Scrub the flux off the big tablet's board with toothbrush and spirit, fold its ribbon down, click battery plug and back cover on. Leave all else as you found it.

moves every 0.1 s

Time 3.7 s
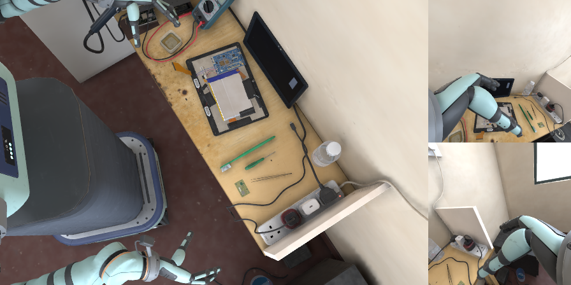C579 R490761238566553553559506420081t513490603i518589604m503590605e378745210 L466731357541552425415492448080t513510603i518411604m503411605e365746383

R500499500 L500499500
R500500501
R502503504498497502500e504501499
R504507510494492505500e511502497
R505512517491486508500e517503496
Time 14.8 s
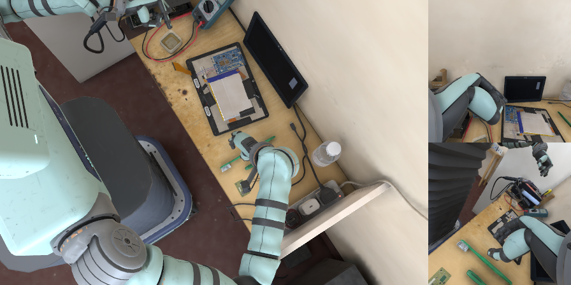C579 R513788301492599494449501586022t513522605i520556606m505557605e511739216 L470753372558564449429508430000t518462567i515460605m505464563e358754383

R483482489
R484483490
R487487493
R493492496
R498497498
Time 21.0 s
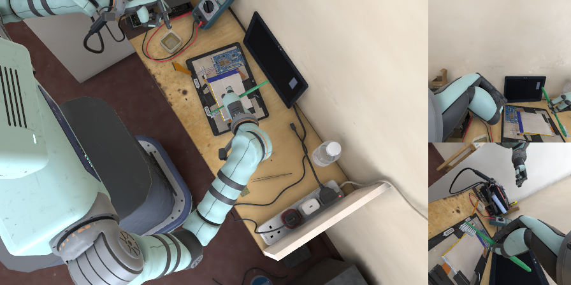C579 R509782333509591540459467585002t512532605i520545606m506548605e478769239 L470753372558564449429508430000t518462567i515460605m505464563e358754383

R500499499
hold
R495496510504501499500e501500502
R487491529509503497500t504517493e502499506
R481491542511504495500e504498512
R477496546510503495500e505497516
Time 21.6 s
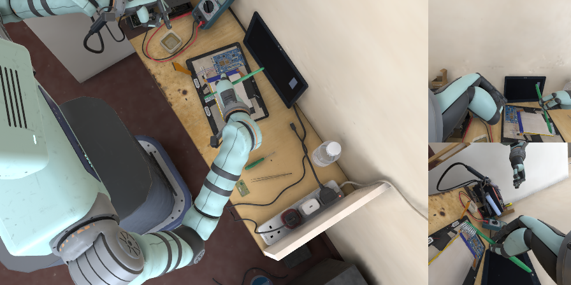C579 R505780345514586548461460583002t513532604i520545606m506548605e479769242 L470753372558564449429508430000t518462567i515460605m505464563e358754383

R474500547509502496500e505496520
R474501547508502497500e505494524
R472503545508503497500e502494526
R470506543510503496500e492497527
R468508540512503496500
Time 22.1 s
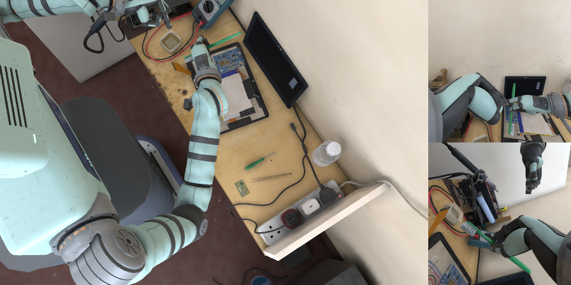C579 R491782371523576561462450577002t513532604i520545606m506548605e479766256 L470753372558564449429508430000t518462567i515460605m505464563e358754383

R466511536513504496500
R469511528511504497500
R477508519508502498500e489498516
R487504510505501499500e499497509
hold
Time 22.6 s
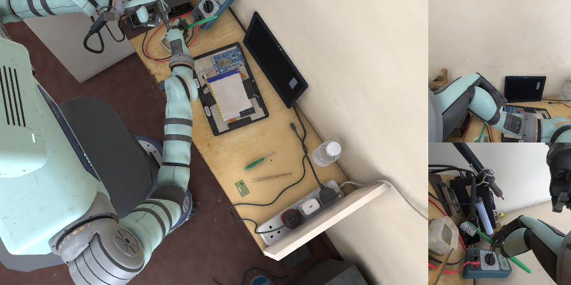C579 R477786386530563572463439570002t513532604i520545606m506548605e470766266 L469753372558564449429508430000t518462567i515460605m505464563e358754383

R499499499
hold
hold
hold
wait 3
R501498498
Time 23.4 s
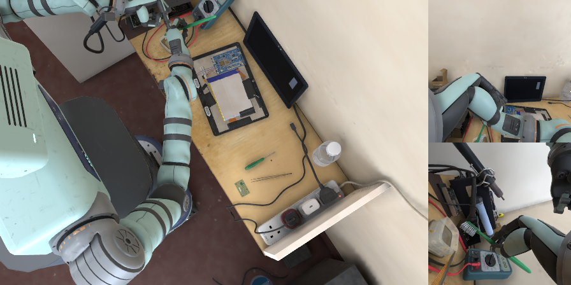C579 R477787386530563572463438569002t513532604i520545606m506548605e470766266 L470753372558564449429508430000t518462567i515460605m505464563e358754383

hold
hold
hold
R499499501497500498500
R499500502493500496500e496498507
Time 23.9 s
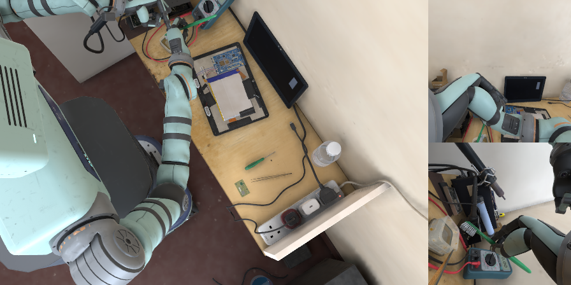C579 R477787386531565569462442572002t513532604i520545606m506548605e469766267 L470753372558564449429508430000t518462567i515460605m505464563e358754383

R498503503491500495500
R498505503491500495500e499496509
R499509501494500496500e504496506
R500511500e506497503
R500509499e505498502
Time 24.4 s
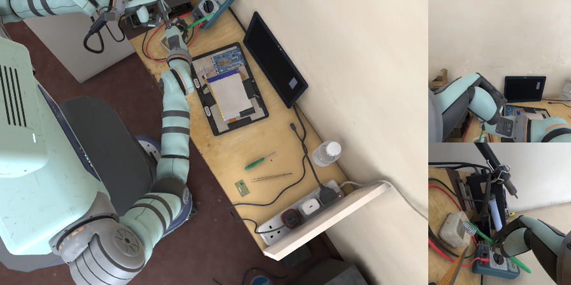C579 R477792388535570562458452577002t513532604i520545606m506548605e470764270 L469753372558564449429508430000t518462567i515460605m505464563e358754383

R500507498e504498501
R499504498
R499502499
hold
R500500499t503516494m499492496
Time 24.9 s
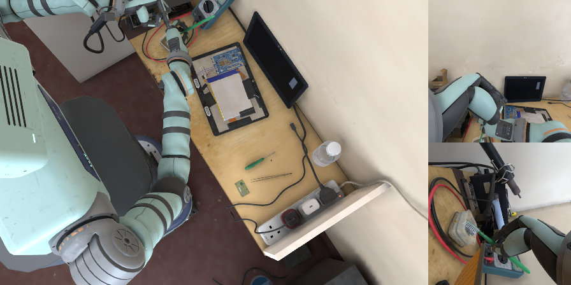C579 R477795388535570562458452577002t513532604i520545606m506548605e471764270 L469753372558563449429508430000t518462567i515460605m505464563e358754383

hold
hold
hold
hold
hold
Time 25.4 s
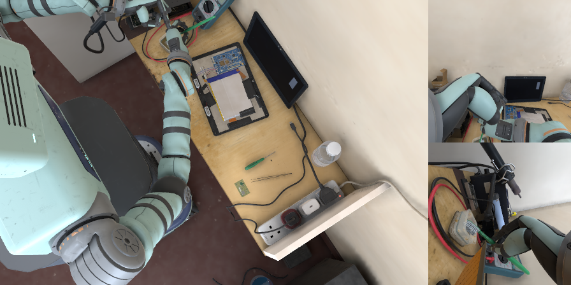C579 R477795388535570562458452577002t513532604i520545606m505548605e471764270 L469753372558563449429508430000t518462567i515460605m505464563e358754383

Re509497501
Re516494501
Re517493502
Re517492502
Re517491503
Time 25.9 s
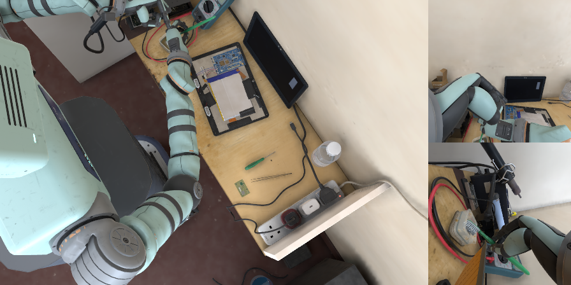C579 R477795388535570562458452577002t513531605i520545606m505547605e478761271 L470753372558564449429508430000t518462567i515460605m505464563e358754383

Re517490504
Re518488505
Re519486507
Re519483508
Re520480511
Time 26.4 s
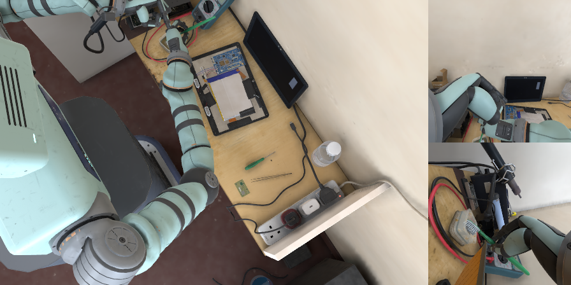C579 R477795388535570562458452577002t513531605i520545606m505547605e488754274 L470753372558564449429508430000t518462567i515460605m505464563e358754383

Re520476514
Re519472517
R499498499e516469520
R500496499e512474516
R500492499e508484508
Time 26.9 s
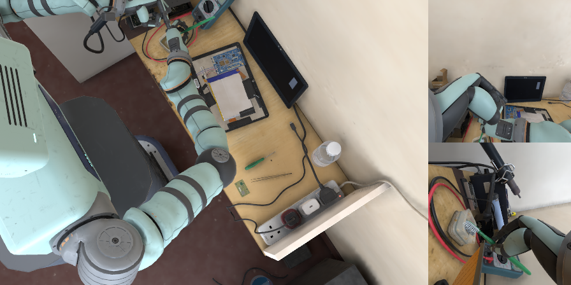C579 R477794388535570563458452577002t513531605i520545606m505547605e497740282 L469753372558563449429508430000t518462567i515460605m505464563e358754383

R500486498500500501500e507489503
R501480498500501501500e509488501
R507477498501505504500e510490498
R516477497502511508500e509495495
R523476497502517511500
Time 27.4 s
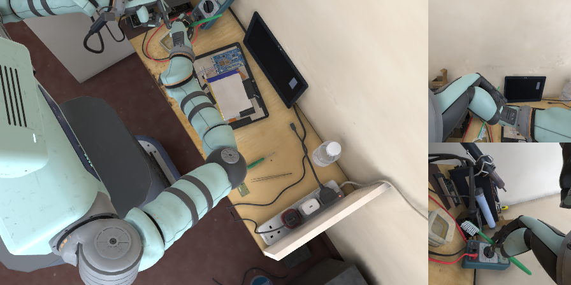C579 R482784387536572559472448581002t513531605i520545606m505547605e502734281 L470753372558563449429508430000t518462567i515460605m505464563e358754383

R529478495503521513500
R531479494504523514500
R532480494503524514500e502503494 L500499498501500500500
R531486490504523512500e501505495 L503504499504502500500
R529496484504522509500e497514489 L508510499508504500500
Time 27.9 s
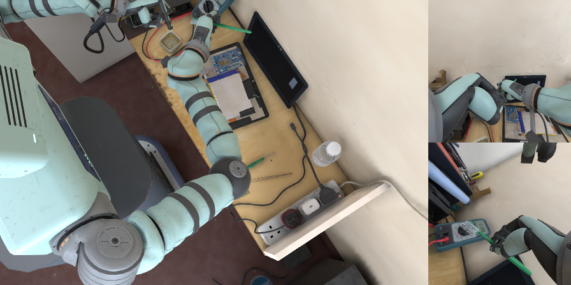C579 R500775382540578547522442578002t513531605i520545606m505547605e505737276 L471755372557566451428511432000t518462567i515460605m505464563e358754383

R527509476504520506500e493522484 L512517498512506500500
R524520469505519502500e490527479 L516522498516508500500
R523526465505518500500e487528478 L518525498518509500500
R522529465505518499500t501516494i497489496e485525480 L518526499519510500500
R518527471504515499500 L518527499519510500500
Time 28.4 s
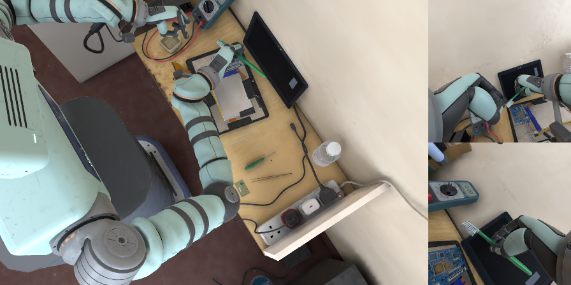C579 R514788365552577538549437560002t513531605i520545606m505547605e499750265 L480770373550579465418530451000t518462567i515460605m505464563e366756384

R512524479502511499500 L518528499519509500500
R507518487501506499500 L518527499518508500500
R502510494 L518527499517508500500
R500503498 L518527498517508500500
L518527498517508500500
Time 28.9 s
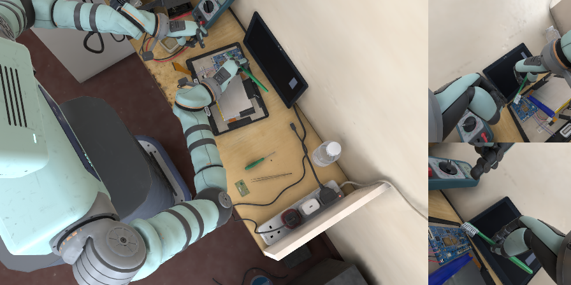C579 R517795361556576535553436555002t512531605i520545606m505547605e495755262 L490787373546588486412543478000t518462567i515460605m505464563e376758385

R499499499 L517526498516507500500
L516526499515507500500
L512525499512506500500
L508522499508503500500
L504516498504501500500
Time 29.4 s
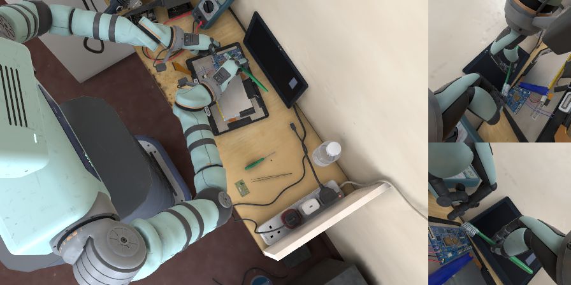C579 R516796361556576535553436555002t512531605i520545606m505547605e495755262 L497801373546589501411546497000t518462567i515460605m505464563e384761382

L500509499
L499504499
hold
hold
hold
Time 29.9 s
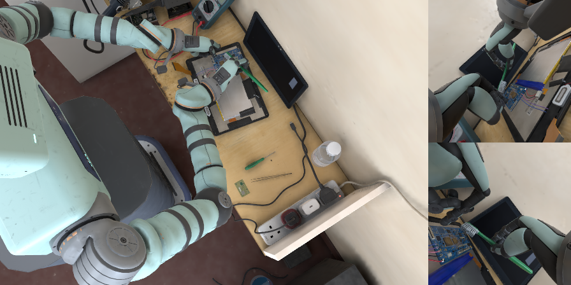C579 R516796361556576535553436555002t512531605i520545606m505547605e495755262 L498803373546589501411546497000t518462567i515460605m505464563e385762381

hold
hold
hold
hold
L499497499
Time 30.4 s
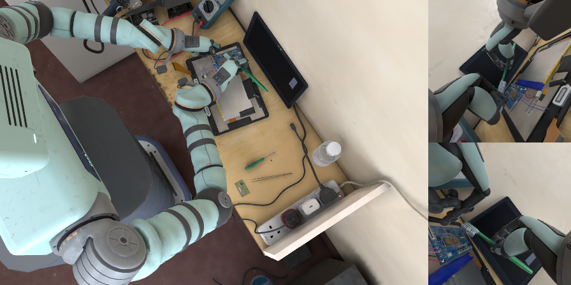C579 R516796361556576535553436555002t512531605i520545606m505547605e495755262 L497803373546589501411546497000t518462567i515460605m505464563e385762381

R499498499
Rt503517494
hold
hold
R500500497500501501500t504522491i497487494m499491495 L500500499
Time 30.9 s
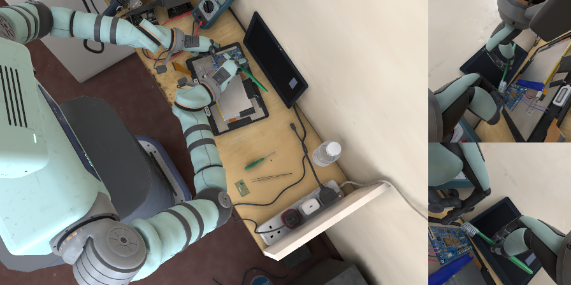C579 R516796361555576535553436555002t512531605i520545606m505547605e495755262 L497803373546589501411546497000t518462567i515460605m505464563e385762381

R501502494499501503500t504523490m499490495 L500503499501501501500
R501504490499500504500 L501505499
R501506487499499505500i497487494 L501507499
R502509489498500504500 L500506499
R501510494499500502500 L499504499
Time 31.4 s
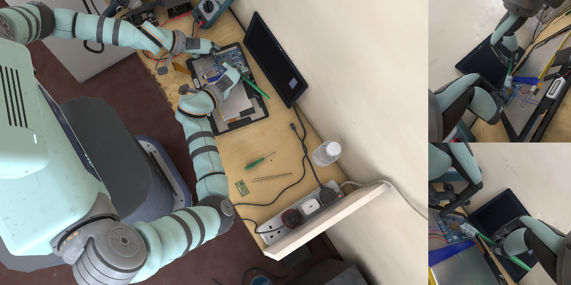C579 R517799356550580532558441557002t512531605i522543606m505547605e496756258 L498807373545589502411545498000t518462567i515460605m505464563e386762381

R500509497e501500502
R499508499
R497505502
R494501507
R492499509499500500500
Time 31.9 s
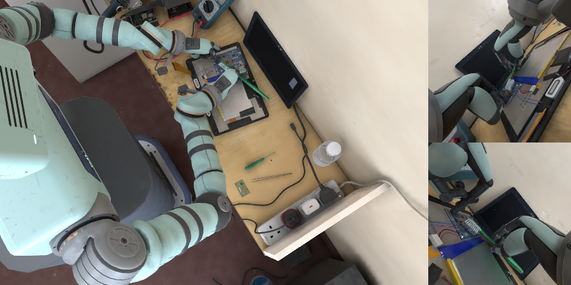C579 R515803358550581532558442557002t513531605i522543605m505547605e495756260 L498807373545589502411545498000t518462567i514459605m505464563e386763381

R491498510
R496498505
R503499496
R508499490
R509499488499500499500i494487494 Li500502499
